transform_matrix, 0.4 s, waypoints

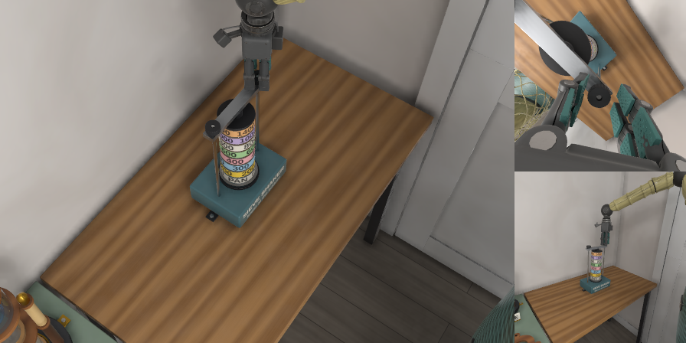R 727 -437 352, 0 -1 -100, 24 -97 1, 44. Camera 444 425 1458, 16 -49 -86, -95 -32 0
matrix: 0.972 0.237 -0.002 0.727 0.237 -0.971 -0.010 -0.437 -0.004 0.010 -1.000 0.352; gripper: 0.044

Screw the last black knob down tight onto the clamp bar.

matrix: 0.946 0.323 0.000 0.726 0.323 -0.946 -0.010 -0.437 -0.003 0.009 -1.000 0.351
